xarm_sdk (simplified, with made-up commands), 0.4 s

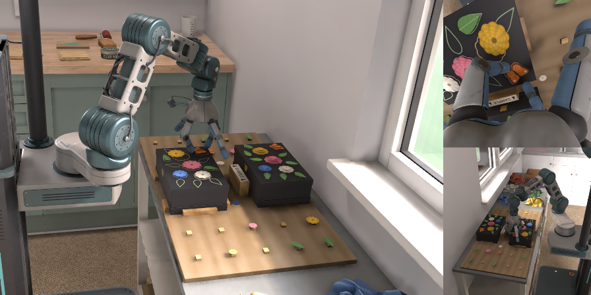R 432 97 121, 0 0 -100, 90 43 0, 43, tips 0 -32 157, 123 0 139, 0 30 157, -122 0 139. Base. Camera 45 -1431 837, 26 87 -42, 96 -26 7
arm.set_servo_cartesian([431.7, 97.0, 120.7, 179.8, -0.1, 115.7])
arm.set_gripper_position(230)
arm.move_thumb(0.0, -32.5, 157.1)
arm.move_index(122.7, 0.0, 139.4)
arm.move_middle(0.0, 29.9, 157.2)
arm.move_ring(-122.4, 0.0, 139.4)
base.move(0.0, 0.0, 0.0)

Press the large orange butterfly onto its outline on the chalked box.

arm.set_servo_cartesian([455.3, 108.3, 122.5, 178.3, -0.3, 115.7])
arm.set_gripper_position(218)
arm.move_thumb(0.0, -32.0, 157.1)
arm.move_index(123.8, 0.0, 138.2)
arm.move_middle(0.0, 29.4, 156.8)
arm.move_ring(-123.0, 0.0, 138.8)
